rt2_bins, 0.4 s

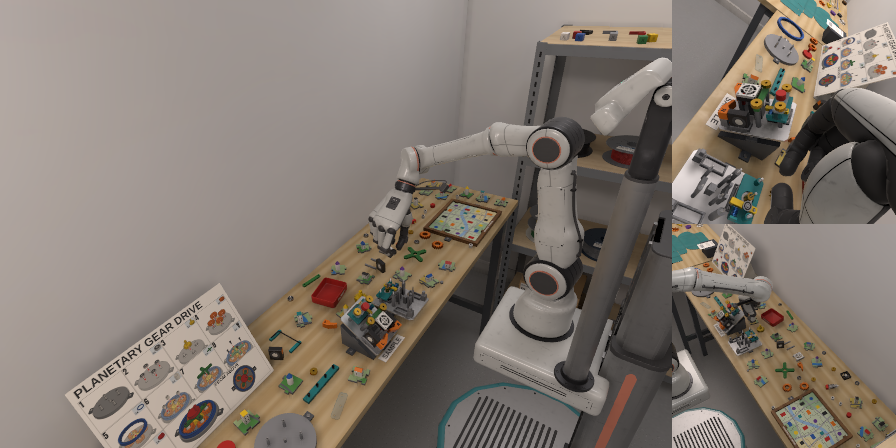R 496 80 191, 0 0 -100, 9 100 0, 1, tips 24 51 155, 26 83 157, 8 62 105, -14 57 94, -30 55 85. Base. Camera -60 1024 1004, 54 -65 -54, -80 -60 -8

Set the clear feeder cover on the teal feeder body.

0 128 127 128 128 128 128 253 128 128 128 128 128 128 128 128 128 128 128 128 128 128 128 125 150 128
